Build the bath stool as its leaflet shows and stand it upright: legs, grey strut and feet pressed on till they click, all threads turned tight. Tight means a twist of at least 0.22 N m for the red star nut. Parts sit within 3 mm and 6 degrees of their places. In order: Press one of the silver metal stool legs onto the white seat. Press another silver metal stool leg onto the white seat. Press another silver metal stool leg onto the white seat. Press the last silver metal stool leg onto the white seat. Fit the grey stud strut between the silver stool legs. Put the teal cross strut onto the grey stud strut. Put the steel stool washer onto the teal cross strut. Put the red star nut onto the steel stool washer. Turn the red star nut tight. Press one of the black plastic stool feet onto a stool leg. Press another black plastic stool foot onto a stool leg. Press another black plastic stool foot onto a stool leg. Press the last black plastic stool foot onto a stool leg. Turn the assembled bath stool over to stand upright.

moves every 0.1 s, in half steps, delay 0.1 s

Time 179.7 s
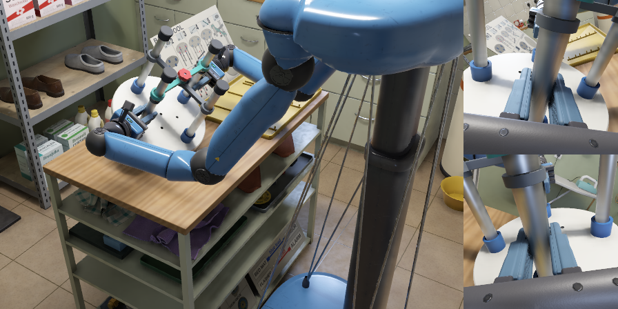C534 R463711662442509419431442543025e554707653 L438710622548508588569558457024e485707544

R498474498529500544500 L502474502529500544500
R498476498529500546500 L502478500527500544500
R498478498527500546500 L504478500527500546500
R500480498527502546500 L504480500527500544500
R500480496529502546500 L504482502529502544500
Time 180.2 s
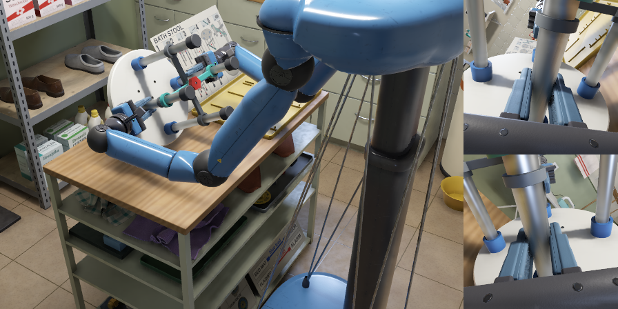C534 R463706662439505421462410523025e555708652 L438705622545504589538590477024e487708543

R500482496529500546500 L502484502529500544500
R500482496529500546500 L502482500527500544500
R499482496527500546500 L504484500527500546500
R500482496529500546500 L504484500529500546500
R500482496529500544500 L504484502529500544500
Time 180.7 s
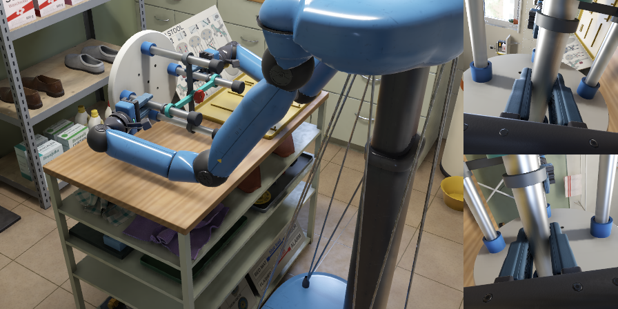C534 R463702662438500421503400497025e556708651 L438702622545499589497600503024e487708543

R500482496527502544500 L502482502527500544500
R500482496527500546500 L504480500527498544500
R500482496529500546500 L504482500529498544500
R500482496529500546500 L504482500529500544500
R500482496529500546500 L502484502529500544500
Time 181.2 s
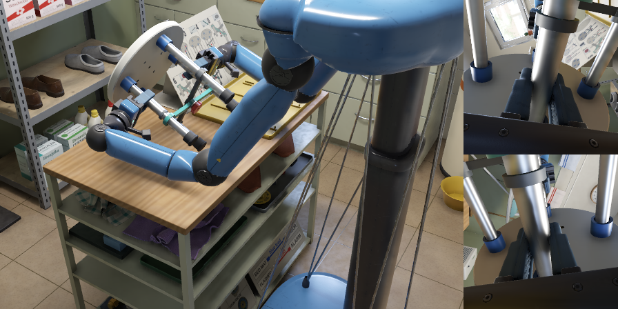C534 R463699662439496421543414472025e556708652 L438699622547493588457586529024e486708543

R500486496529500546500 L504488502529498544500
R500490496527500546500 L504492500527498544500
R501496494527500544500 L504496500527498544500
R501502494529500544500 L504504500529500544500
R500510496529500546500 L504510502529500544500
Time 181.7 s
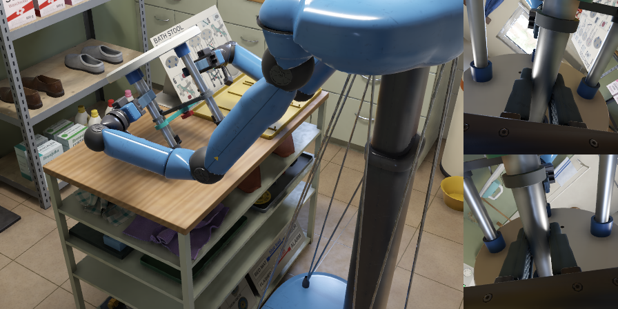C534 R463698662442492419572449453025e554707653 L438698622550490586428551547024e484707544

R500516496527500544500 L504514502527498542500
R500522496523500539500 L504522502524498537500
R501526494522500535500 L504528502522498533500
R501528494517500528500 L504528502517498526500
R501526494512500520500 L504526502512500520500
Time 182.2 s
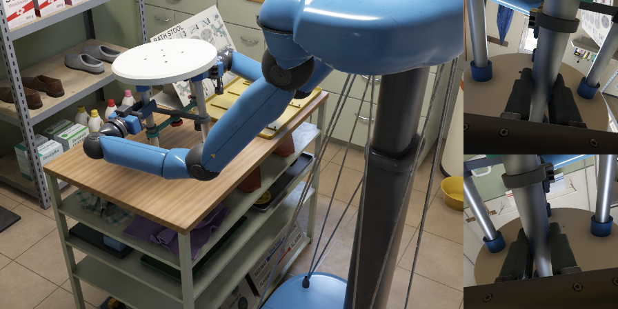C534 R464705662445490417584490446024e553705654 L438705622554489584417510555024e482705545

R499526496508500513500 L504524502507500511500
R499524496505500507500 L504524502505498507500
R501520494 L504520502
R501514494 L504514502
R501508494500500502500 L504508502
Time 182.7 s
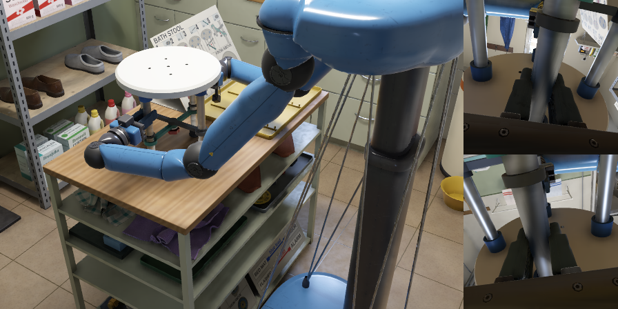C534 R464713662446490416584500446024e551704655 L438712622554489583416500555024e481704546

R500504496 L504504502
R499502496 L504500502500500500500
L502502502
R499502496
hold
hold
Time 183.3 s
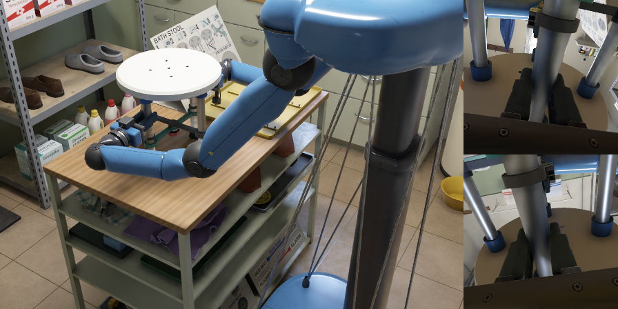C534 R464714662446490416584500446024e551704656 L438714622554489583416500555024e480704546

R499504496500500500532 L502504502500500500532
hold
hold
hold
hold
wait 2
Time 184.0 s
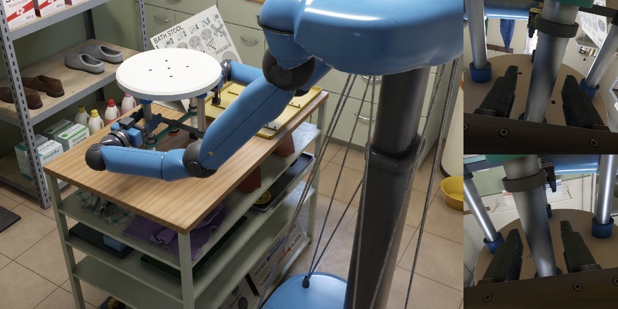C534 R463714662446490416584500446056e551704656 L438714622554489583416500555056e480704546

hold
R504498502 L498500498
R507500509 L495500491
R512500518 L488500482
R517498526 L483500474
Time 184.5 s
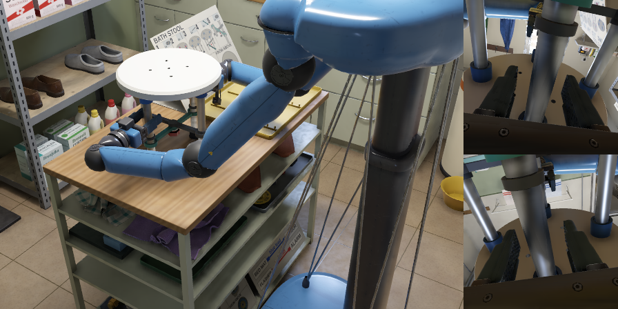C534 R464714662446490416584500446056e551704656 L438714621554489583416500555056e480703546

R520498531 L480498467
R524500533 L480498463
R534500534500506500500 L483500456500494500500
R546498536500512500500 L487500444500488500500
R553498529500516500500 L495498439500486500500
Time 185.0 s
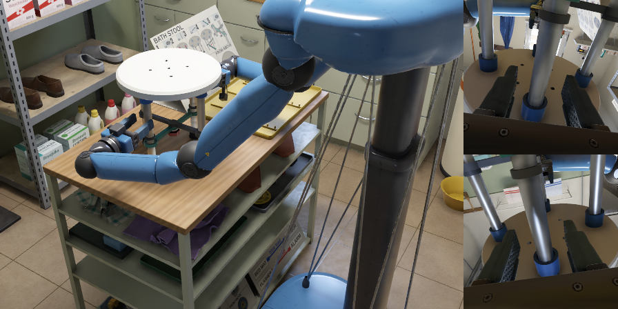C534 R471714671444490418583500444056e554703660 L433714612553489584415500553056e477703542

R552498520500516502500 L503498442500484500500
R543498511500514502500 L506498454500484500500
R530498506500512500500 L505498472502488500500
R516500502500508500500 L504500486502492500500
hold
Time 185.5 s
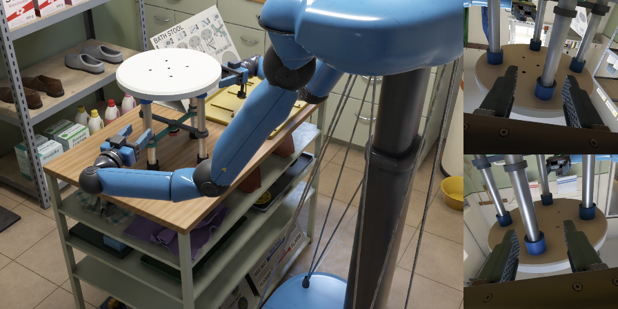C534 R483714676433490426574500433056e566711653 L433714599540489591409500541056e487710534

hold
R500500500
hold
hold
R502498500 L502498498
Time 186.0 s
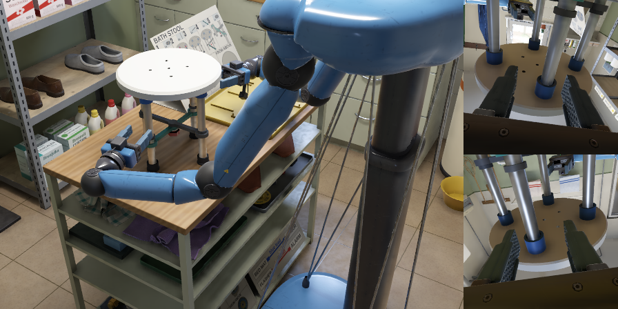C534 R484714676432490427573500432056e566711653 L433714598539489591408500539056e489711533

R502498500
L502500498
hold
hold
hold
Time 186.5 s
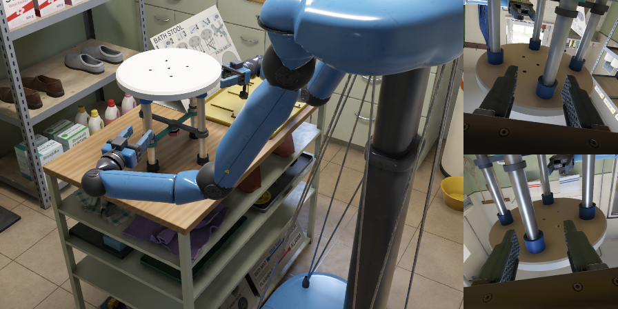C534 R484714677432490427573500432056e567711653 L433714598539489591408500539056e489711533

hold
hold
hold
hold
hold
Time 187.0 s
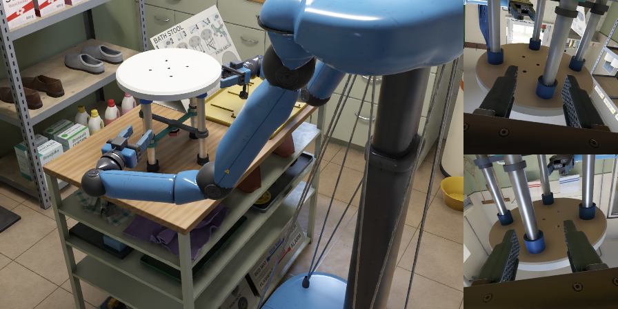C534 R484714677432490427573500432056e567711652 L433714598539489591408500539056e489711533

done
